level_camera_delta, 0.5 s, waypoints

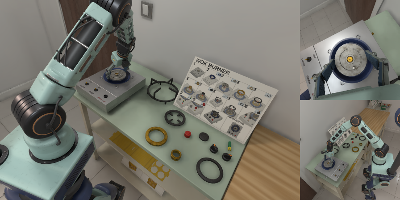R -155 637 909, -26 92 31, 77 0 64, 109. Base. Camera 739, 5 68 73, 100 -7 0

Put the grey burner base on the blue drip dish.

R500501500500500499511 B500500500
